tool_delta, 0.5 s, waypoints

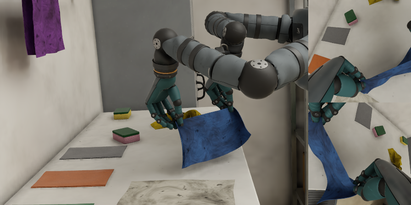R 191 265 1167, 34 94 -4, -80 31 51, 0, tips 15 38 125, 22 50 126, 4 49 125, -13 47 122, -27 49 109. L 41 264 1048, 34 92 -20, 58 -37 -73, 0, tips 16 -41 124, 22 -54 127, 4 -51 125, -13 -47 121, -28 -49 109. Camera 401, -2 19 98, 100 8 0

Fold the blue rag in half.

R490540517509502501500t501516495i498490495m501497498r500500500l500500500 L498458513486503498501t500487495i499511496m500504497l500499500
